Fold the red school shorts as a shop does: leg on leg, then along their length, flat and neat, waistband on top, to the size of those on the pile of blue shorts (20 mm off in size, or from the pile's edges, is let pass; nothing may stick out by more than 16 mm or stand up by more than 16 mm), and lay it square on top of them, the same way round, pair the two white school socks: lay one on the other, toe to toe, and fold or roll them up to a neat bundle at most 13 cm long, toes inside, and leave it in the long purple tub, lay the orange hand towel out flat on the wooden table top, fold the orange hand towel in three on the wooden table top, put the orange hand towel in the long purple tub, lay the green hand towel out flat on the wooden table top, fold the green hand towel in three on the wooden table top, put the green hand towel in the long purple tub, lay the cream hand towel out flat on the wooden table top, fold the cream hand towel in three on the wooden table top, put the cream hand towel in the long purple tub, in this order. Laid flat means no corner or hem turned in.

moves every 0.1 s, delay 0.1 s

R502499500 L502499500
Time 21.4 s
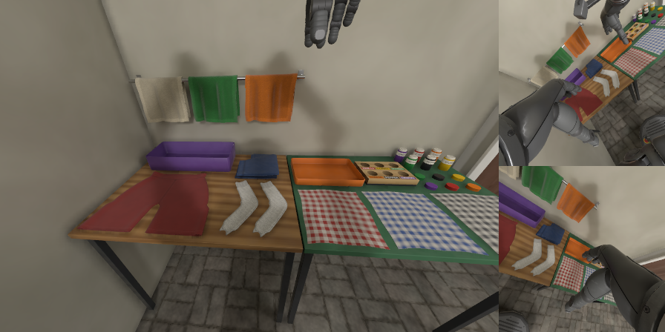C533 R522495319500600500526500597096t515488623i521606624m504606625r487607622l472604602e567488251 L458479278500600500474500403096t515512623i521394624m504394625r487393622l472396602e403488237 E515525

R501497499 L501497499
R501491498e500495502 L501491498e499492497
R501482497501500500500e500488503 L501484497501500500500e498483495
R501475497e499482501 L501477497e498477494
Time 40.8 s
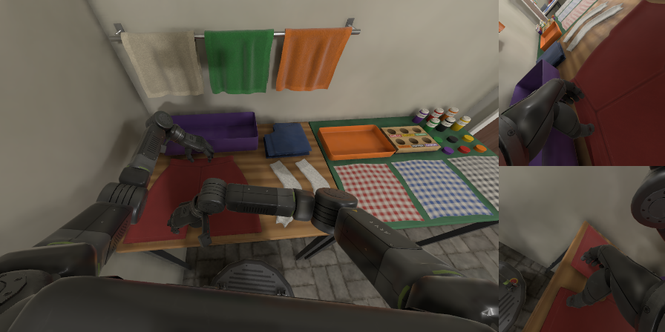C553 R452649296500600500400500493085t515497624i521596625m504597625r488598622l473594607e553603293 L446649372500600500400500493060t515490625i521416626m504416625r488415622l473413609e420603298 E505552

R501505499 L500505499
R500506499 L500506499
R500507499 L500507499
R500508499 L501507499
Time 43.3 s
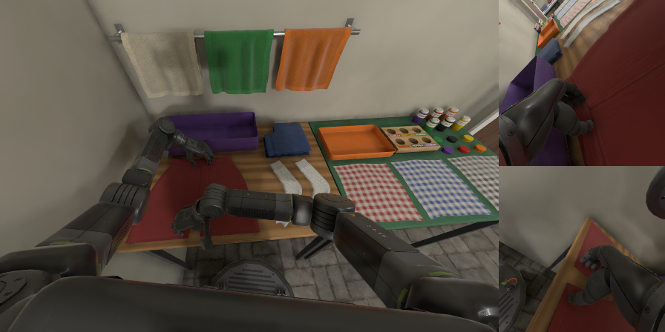C553 R451656297500600500400500493065t515505625i521585625m504585625r488585622l473579609e553606291 L446655372500600500400500493039t515481625i521428626m504427625r488428622l472427609e421603298 E505552

Rt500510500i500488500m500488500r500488500l500496500 Lt500496500i500506500m500505500r500505500
Rt500510500i500495500m500494500r500495500l500497500 Lt500496500m500504500r500502500
Rt500510500i500495500m500495500r500496500 Lt500493498i500505499m500503499r500506500l500505500
Rt501500500i500499500m500499500r500496500l500498500 Lt501479494i499511497m500506498r500506500l500505500
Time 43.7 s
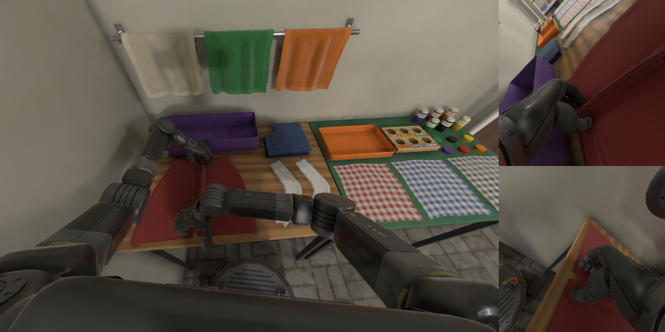C553 R451656297500600500400500493046t514514625i521575626m504575625r488575622l473575609e552606291 L446655372500600500400500493028t515476625i521433626m504432625r488433622l472432609e421603298 E505552

Rt502512498i500490498m501494499r500493500l500495500 Lt502471490i499515495m500508497l500505500
Rt503526494i500483496m501490498r500493500l500493500 L501500499t502481494i500511497m500505499r500503500
Rt503536489i500479494m501488497r500495500 Lt500495499i500504499r500503500l500503500
Rt502526492i500485496m500490498r500494500l500494500 Lt500502501i500502500m500501501l500503500
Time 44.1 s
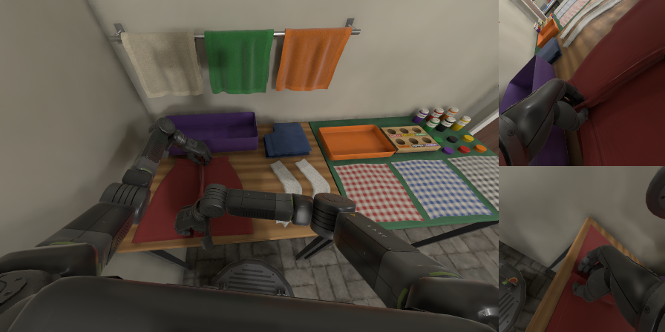C553 R452656296500600500400500493019t516531622i521562623m504568624r488567622l472569609e553606291 L446656372500600500400500493003t516458620i521441623m504438623r488438622l472436609e421603298 E505552

Rt500506499i500494500m500493500r500493500l500493500 Lt499504502i500501500r500503500l500503500
Rt499492504i500500502r500492500l500493500 Lt499505502i500501501m500500501
Rt499490504m500498501r500493500l500493500 Lt499505502i500500501r500502500l500502500
Rt500492504i500499501m500498501r500494500l500494500 Lt500504502r500502500
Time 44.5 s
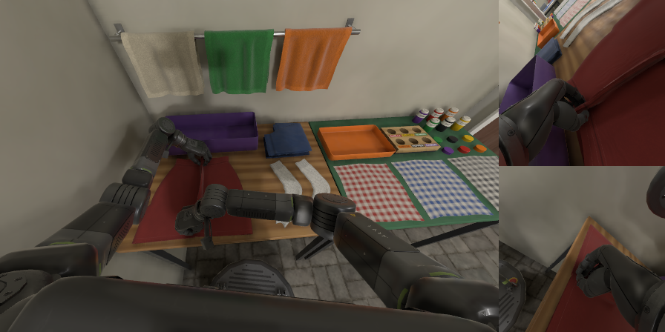C553 R452656296500600500400500493002t516540620i521555623m504559623r488558622l472560609e553606291 L446656372500600500400500493008t515463622i521442624m504439624r488441622l472440609e421603298 E505552

Rt500494503i500500502r500496500l500495500 Lr500502500l500502500
Rt500495502i500501502r500497500 Lt500502501m500500501r500502500
Ri500500501m500499501r500497500l500497500
Rm500498501r500497500 Lr500502500l500501500
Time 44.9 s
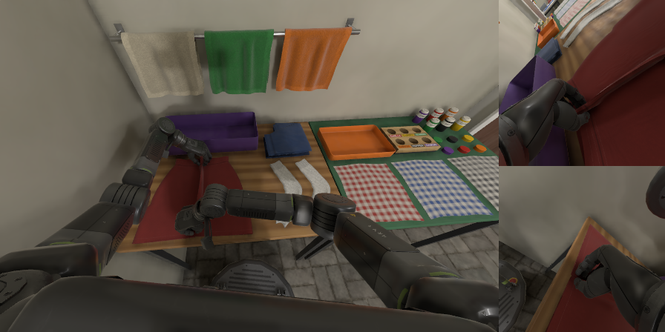C553 R452656297500600500400500493008t516533623i521554624m504558625r488553622l472555609e553606291 L446656372500600500400500493010t515466624i521442625m504439625r488443622l472442609e421603298 E505552

Rt500498501 Lt500502501
Rl500499500
Rr500499500l500499500
R501498499r500498500l500498500 Lt500494499i500503500m500502500r500501499l501501500
R501493500 Lt502483494i500509498m500505499
R502489501m500499500 Lt503472487i499515494m500509497r500502500l500501500
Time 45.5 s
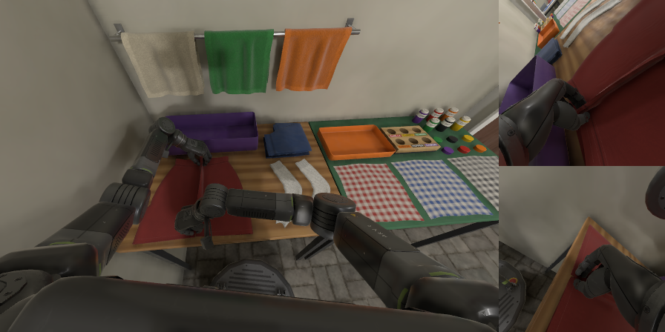C553 R452655297500600500400500493008t516532624i521554625m504556625r488550622l472552609e553605291 L446656372500600500400500493005t516462623i521444625m504441625r487445621l473443609e421603298 E505552

R502486501 Lt504471485i499517493m500510496r500502500l500502500
R501488500t499501501i500506501m500505500r500507500l500504500
Rt499495501i500512501m500511500r500520501l500516500
R501497499t500490500i500516500m500515500r500525501l500521500 Lt504472486i499518493m500509497r500502500l500502500
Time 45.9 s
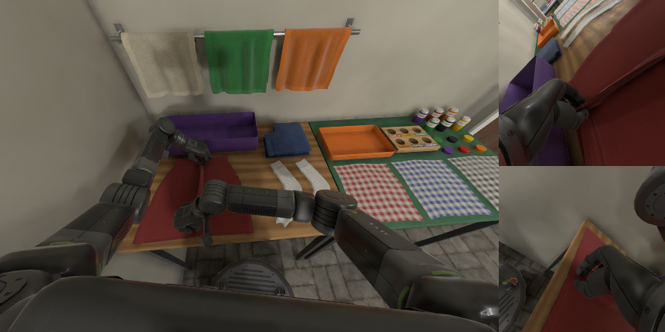C553 R452651297500600500400500493011t515532624i521557625m504558625r488553622l472554609e553604292 L446656372500600500400500493001t516460622i520444625m504443624r487447622l472445609e421603298 E505552

Ri500512500r500516499
Rr500506499l501509499 Lt504471485r500502500
Rt500501500i500499500m500499500r500497499l501500500 Lt505470485i503519492m501509496r500502500l500502500
R500498500t500497500i500503500m500503500r500502500l500504500
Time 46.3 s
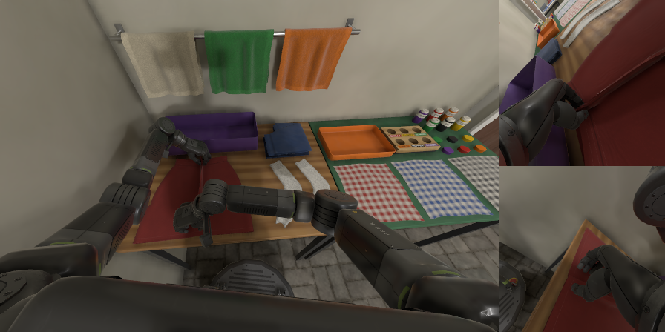C553 R452651297500600500400500493034t515522624i521571625m504571625r487573622l472573609e553604293 L446656372500600500400500493001t514460623i516444625m503444624r487448622l472447609e421603298 E505552

R500496502t500491500i500509500m500509500r500508500l500509500
R500493503t500485500i500515500m500515500r500513500l500515500
R501491504t500483500i500517500m500517500r500517500l501513499
R501491504t500482500i500518500m500518500r500517500l501512498
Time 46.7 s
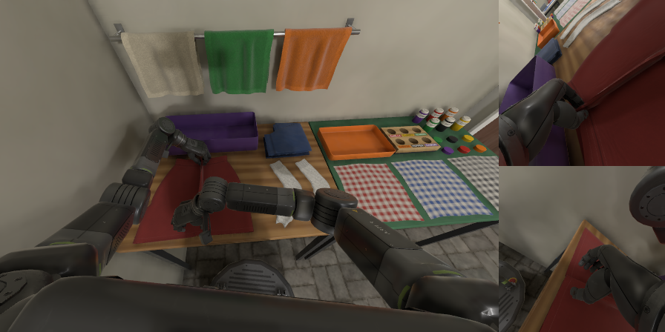C553 R452649298500600500400500493060t515510624i521585625m504585625r487584622l472587609e553603294 L446656372500600500400500493001t514460623i516444625m503444624r487449622l472448609e421603298 E505552

R501491504t500485500i500513500m500515500r500514500l500510497
R500491505t500490500i500509500r500509500l500508497e499491507
R500490505l499506498e500488509
R501492504e500488509
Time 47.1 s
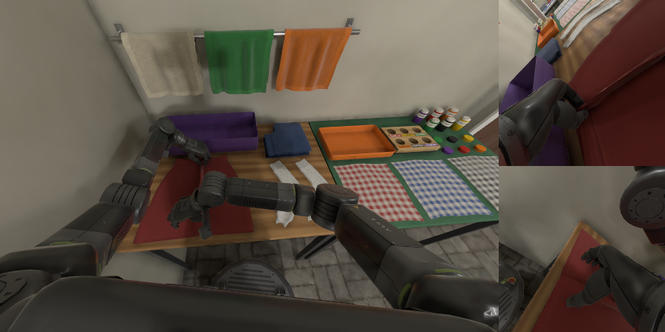C553 R452645301500600500400500493090t515494624i521599626m504599626r487599622l473598606e553599296 L446656372500600500400500493001t514460623i516444625m503444624r487449622l472448609e421603298 E505552

R501494502e500490507
R501496501e500493505
hold
hold
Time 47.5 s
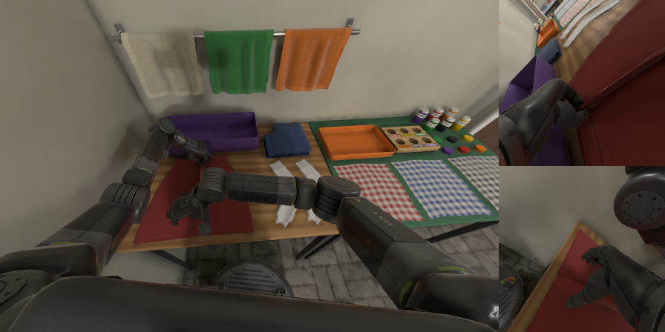C553 R452644302500600500400500493090t515494624i521600626m504599625r487599622l472600605e553597298 L446656372500600500400500493001t514460623i516444625m503444624r487449622l472448609e421603298 E505552

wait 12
R500499500500504500500t500504500i500496500m500496500r500497499l500501500
R500499501500509500500t500505500
R500499501500512500500i500496500m500495500r500496500l501499501
R501499502500513500500t500504500i500496500m500495500r500494500l501496502
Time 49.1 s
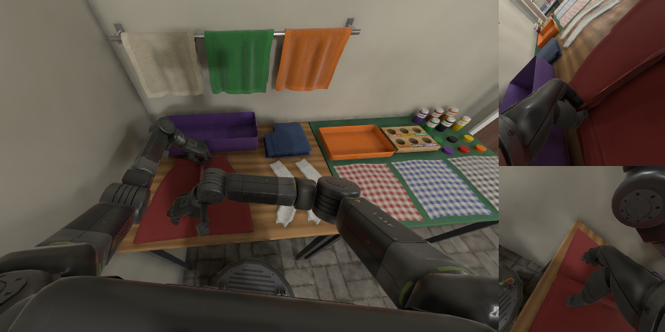C553 R452644302500600500400500499084t515497625i521596626m504596625r487597621l472601604e553597298 L446656372500600500400500493001t514460623i516444625m503444624r487449622l472448609e421603298 E505552

R501499502500514500500t500504500m500495500
R500500503501515500500t500504500i500496500m500495500r500495500l500497501
R500500502501516500500t500504500i500497500m500495500r500495500l500496502
R500500502500517500500t500504500i500496500m500495500r500495500l500498501
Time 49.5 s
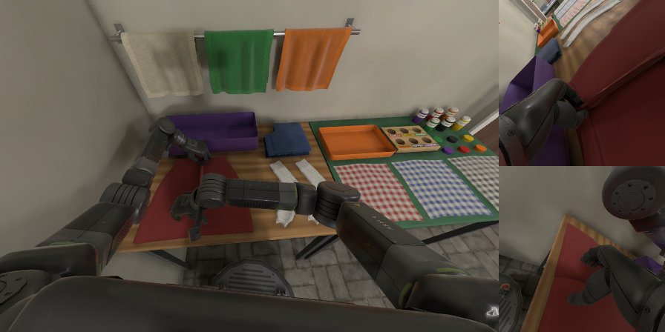C553 R451644303500600500402500522073t515503625i521591626m504590625r487590621l473596607e553601295 L446656372500600500400500493001t514460623i516444625m503444624r487449622l472448609e421603298 E505552

R500500503500517500500t500504500i500496500m500495500r500495500l500496502
R500501503500517500500t500504500m500495500r500495500
R500501502500517500500t500504500i500496500m500495500r500495500l500496501
R500501502500517500500t500504500i500496500m500495500r500495500l500496501
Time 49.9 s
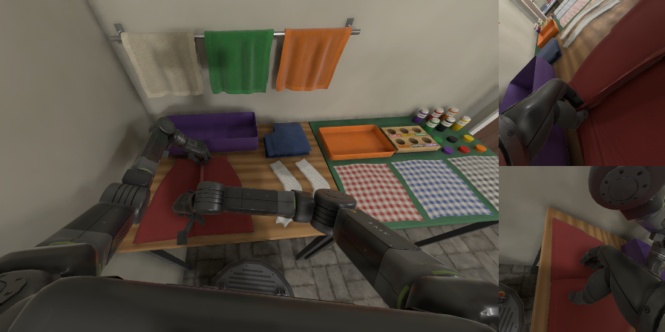C553 R451645305500600500411500545063t515507625i521587626m504584626r488584621l472592608e551605291 L446656372500600500400500493001t514460623i516444625m503444624r487449622l472448609e421603298 E505552

R500501503501516500500t500504500i500496500m500495500r500495500l500494501
R500502503501515500500t500504500i500496500m500495500r500495500l500494500
R500503502500514500500t500504500i500496500m500495500r500495500l500495500e493504495
R500502502500512500500t500504500i500496500m500495500r500495500l500496500e493499500
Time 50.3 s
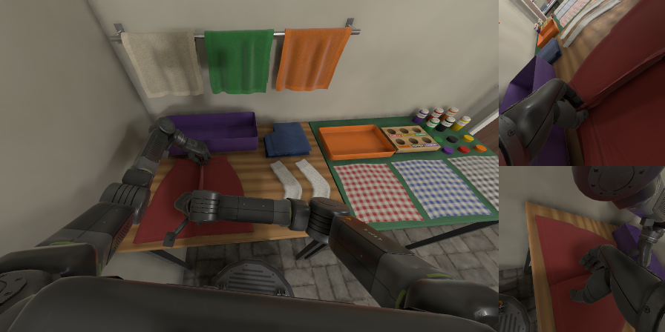C553 R451646306500600500423500564053t515512625i521582626m505577626r488578621l473584609e548608288 L446656372500600500400500493001t514460623i516444625m503444624r487449622l472448609e421603298 E505552

R501502502500511500500t500504500i500495500m499495500r500495500l500495500e494496503
R501502502500510500500t500504500i500495500m499495500r500495500l500495500
R501502502501508500500t500504500i500494500m500495500r500495500l500496500e495499500
R500503502500507500500t500505500i500494500m500494500r500495500l500495500
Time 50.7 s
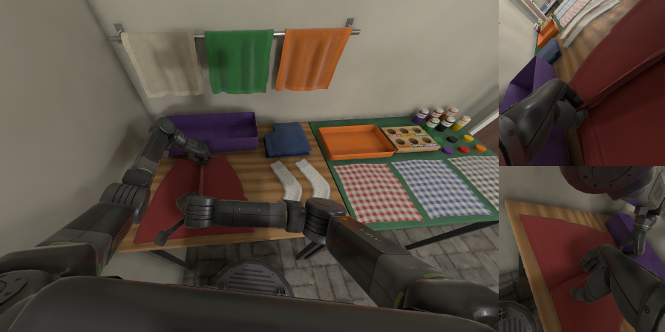C553 R451647307500600500433500574043t515516625i521577626m504572626r488572621l472579609e547608289 L446656372500600500400500493001t514460623i516444625m503444624r487449622l472448609e421603298 E505552

R500503502500505500500t500505500i500494500m500494500r500495500l500495500
R500503501500504500500t500505500i500494500m500494500r500495500l500495500
R501503501500504500500t500505500i500494500m500494500r500495500l500495500
R501504501500504500500t500505500i500494500m500494500r500495500l500495500
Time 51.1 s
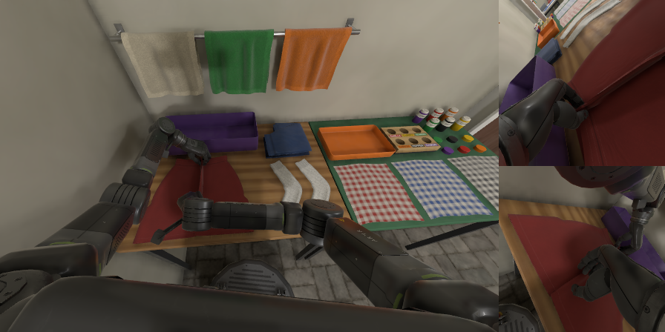C553 R451648308500600500439500579031t515522625i521569626m504565626r488566622l472573609e545608288 L446656372500600500400500493001t514460623i516444625m503444624r487449622l472448609e421603298 E505552

R501504500500503500500t500505500i500494500m500494500r500495500l500495500
R501504500500502500500t500505500i500493500m500495500r500495500l500495500
R501503500t500506500i500493500r500495500l500495500
R500503500501501500500t499506500i500494500l500495500
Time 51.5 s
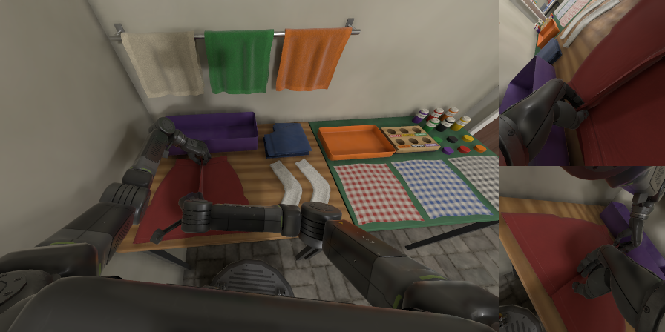C553 R451650309500600500443500582016t516528625i521561626m504557626r488559622l472566609e545609287 L446656372500600500400500493001t514460623i516444625m503444624r487449622l472448609e421603298 E505552

R500502500t499506500l500495500
R501502500500501500500t500506500l500495500
R501501500t500503499i500498499m500499499
Rt500503500i500500499
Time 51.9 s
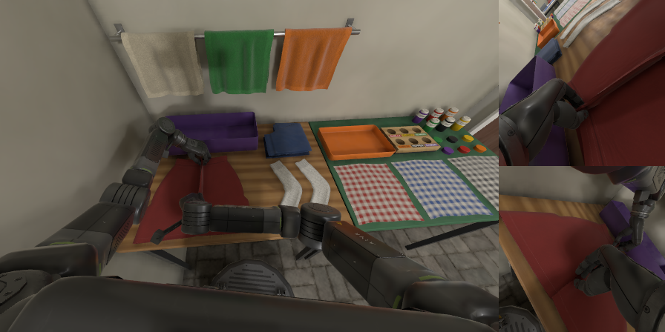C553 R451652309500600500444500583007t515534625i521556626m504556626r488556622l472561609e544609286 L446656372500600500400500493001t514460623i516444625m503444624r487449622l472448609e421603298 E505552

Rt500502500
Rm500501500
hold
R501500499
R501502499
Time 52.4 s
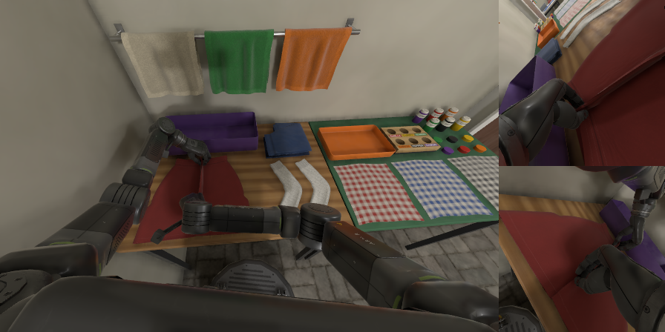C553 R451652309500600500444500583003t515538625i521556625m504556625r488556622l472559609e544610286 L446656372500600500400500493001t514460623i516444625m503444624r487449622l472448609e421603298 E505552

R501504499
R501505500
R501506500
R501505500
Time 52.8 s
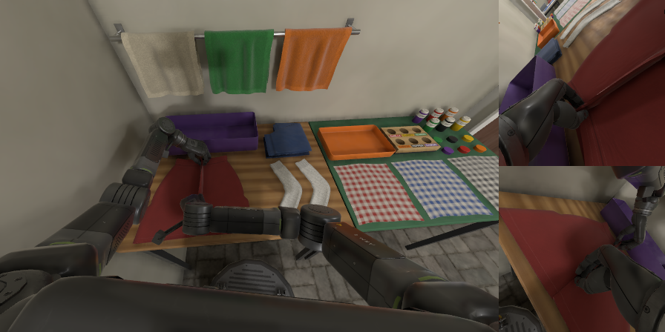C553 R451654309500600500444500583003t515538625i521556625m504556625r488556622l472559609e544610286 L446656372500600500400500493001t514460623i516444625m503444624r487449622l472448609e421603298 E505552

R501503499
R501501499
hold
hold
R502499499500499500500m500499501 L499498498500499500500
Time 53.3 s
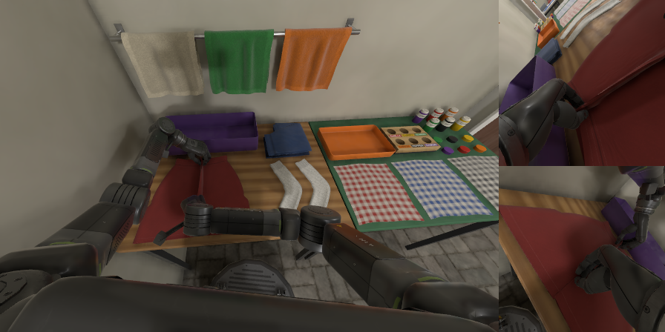C553 R451655309500600500444500583003t515538624i521556625m504556625r488556622l472559609e544611285 L446656372500600500400500493001t514460623i516444625m503444624r487449622l472448609e421603298 E505552

R504499499500497500500 L497496498500497500500
R505500498500496500500 L495496497500495500500
R506500498500496500500 L495497497501495500500i503520492
R506499497500495500500 L495498496500495500500
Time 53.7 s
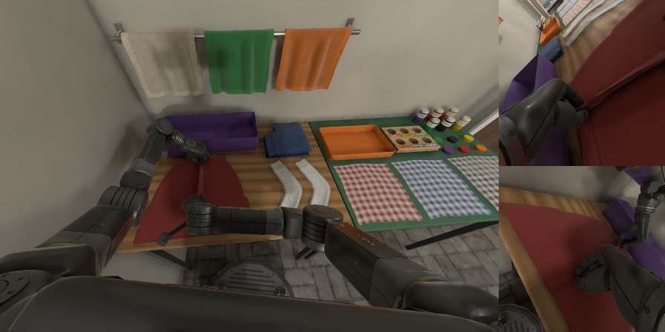C553 R452655309500600500441500580003t515538624i521556625m504556626r488556622l472559609e547610285 L444655371500600500401500488001t515460623i518444625m504444624r487449622l472448609e419605296 E505552

R507499497500495500500 L494499495500494500500
R507499498500495500500m500500499 L493499496500494500500m501510496r500501500
R507499498500494501500 L493499495500493500500t503470484
R508499498500493501500 L493498495500493500500l500501500
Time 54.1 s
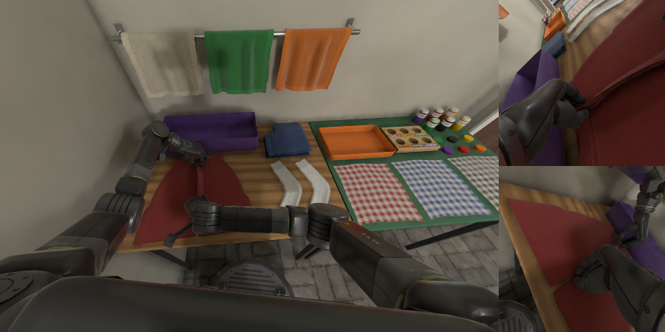C553 R455655308500600500434500575003t515538624i521556625m504556625r488556622l472559609e551610287 L441655370500600500402500479000t516460623i523445626m504444625r487450622l472448609e417607292 E505552

R509499499500493500500e511494506 L492499494500493501500t503469484
R508498499500493500500e510494507 L492499494500493501500
R508499500500494500500e510495506 L493499493500492500500r500501500
R508500499500494500500 L493499494500492500500
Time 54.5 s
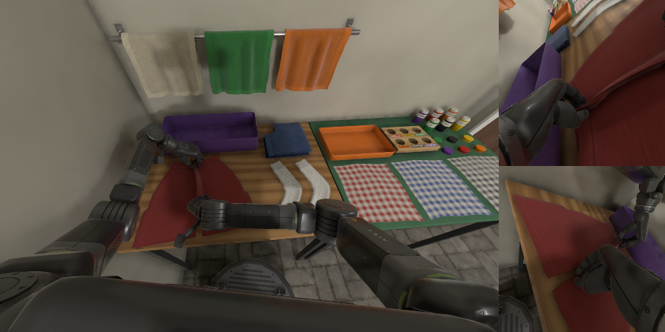C553 R458655308500600500428500569003t515538624i521556625m504556625r488556622l472559609e555608288 L438655368500600500404500471000t516460623i523445626m504444625r487450622l472449609e415609289 E505552

R509499499500493500500 L492499494500492500500i496520491
R508499499500493500500 L492499493500492500500
R508499500500494500500 L493499493500493500500
R507499500500494500500 L493499493500493500500
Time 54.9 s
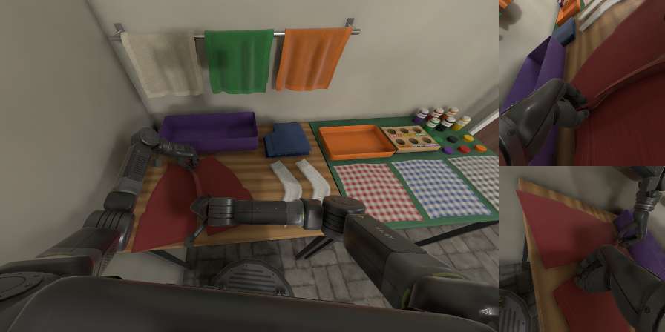C553 R461655308500600500422500562003t515538624i521556625m504556625r488556622l472559609e559607290 L435655366500600500409500460000t517460623i525446626m504444625r487450622l472449609e412612284 E505552

R507499500500494500500 L493499493500493500500r500501499
R506499501500494500500 L494499494500494500500
R506499501500494500500 L495499494500494500500
R506499501500495501500 L496499495500494500500
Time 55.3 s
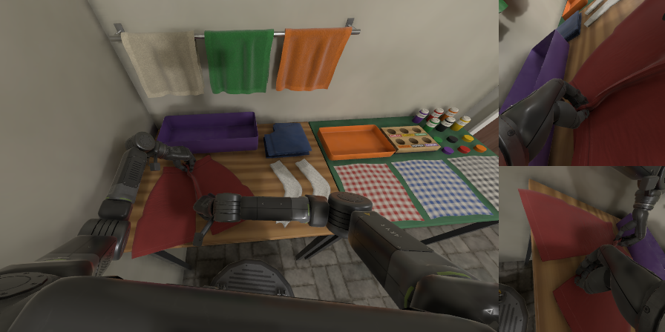C553 R463655308500600500416500554003t515538624i521556625m504556625r488556622l472559609e563604292 L432655363500600500413500450000t517460623i525446626m504444625r487451622l472449609e410614278 E505552

R506499501500496501500 L496499495500495500500
R505499501500496500500 L497499496500496500500
R504499501500497500500 L498499496500497501500
R503499501500498500500 L499499497500498501500
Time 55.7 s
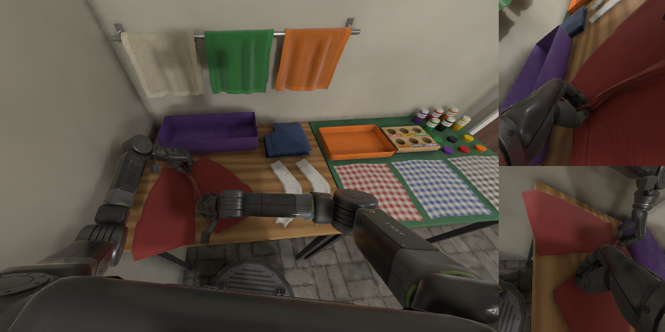C553 R465655309500600500413500550003t515538624i521556625m504556625r488556622l472559609e566603293 L430655362500600500417500445000t517460623i525446626m504444625r487451622l472449609e409615275 E505552

hold
hold
hold
R503500500500499500500 L500499499500499500500
R504499501500498500500 L499499498500497500500
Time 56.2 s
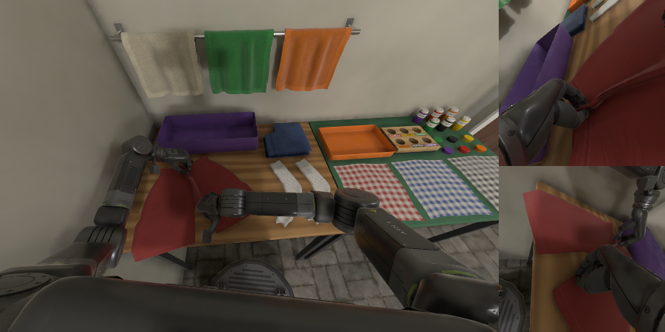C553 R465655309500600500413500549003t515538624i521556625m504556625r488556622l472559609e566603293 L430655361500600500417500444000t517460623i525446626m504444625r487451622l472449609e409615275 E505552

R505499501501497500500 L498500497500496500500
R504499501500496500500 L497500496500496500500
R505499502500496500500 L497499496500496500500
R505499503500496500500 L497498496500496500500
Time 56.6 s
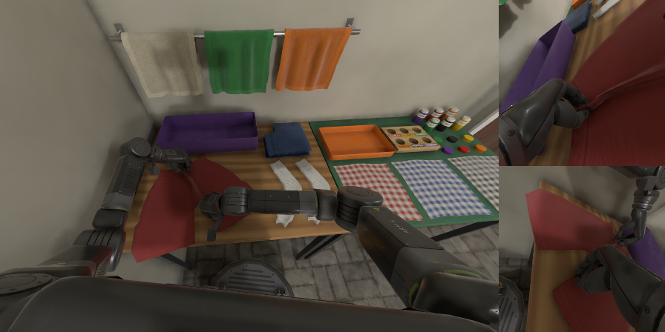C553 R467655310500600500410500544003t515538624i521556625m504556625r488556622l472559609e568601294 L429655360500600500421500439000t516460623i525446626m504444625r487451622l472449609e408616272 E505552

R505499503500496500500 L497499496500495500500
R505499504500496500500 L497499496500495500500
R506499504500495500500 L497499496500495500500
R507499504500495501500 L497499496500494500500
